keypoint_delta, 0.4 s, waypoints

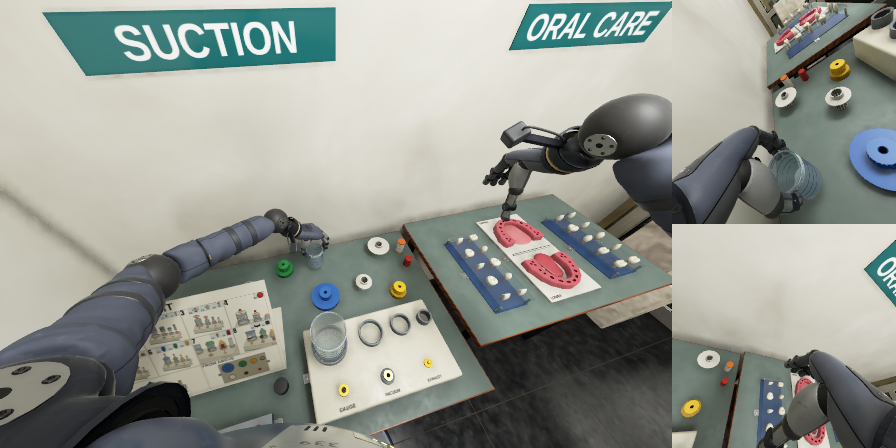R 350 313 376, -1 100 0, 18 0 98, 96, tips 15 -12 123, 21 106 124, 4 106 125, -13 107 122, -28 104 102. L -78 670 495, 0 100 0, -88 0 -47, 53, tips 16 -12 125, 24 -80 125, 6 -80 125, -10 -40 59, -21 -40 54. Base. Camera 1540, 0 73 68, 100 0 0

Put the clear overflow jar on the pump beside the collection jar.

R500500500t500500500r500500500 L549462426510500512491500484t501482498i499509499m500510498r500499497l500500498
